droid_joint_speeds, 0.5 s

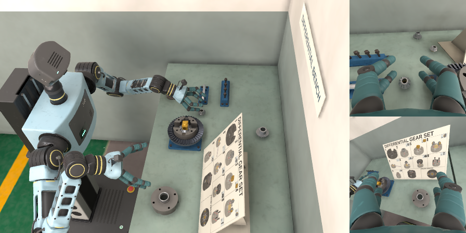R joints 23 63 22 141 -100 84 -45, 434 -247 312, 80 37 -48, 22 -92 -33, 112, tips 19 -66 131, 19 66 131, -19 66 131, -19 -66 131. L joints 3 32 -4 124 18 -55 109, 574 262 93, 91 -11 -39, -11 -99 0, 48, tips 19 32 131, 19 -32 131, -19 -32 131, -19 32 131. Torso joints 612. Base. Camera 698 -809 1223, -16 64 -75, 99 14 -8

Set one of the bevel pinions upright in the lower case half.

[0.00, 0.00, 0.00, 0.00, 0.00, 0.00, 0.00, 0.00, 0.000, 0.000, 0.000, 0.000, 0.000, 0.000, 0.000, 0.000, 0.000, 0.000, 0.000, 0.000, -0.03, -0.01, 0.01, -0.03, 0.00, 0.08, -0.02, 0.57, 0.000, 0.000, 0.000, 0.000, 0.000, 0.000, 0.000, 0.000, 0.000, 0.000, 0.000, 0.000, 0.000, 0.000, 0.000, 0.000]
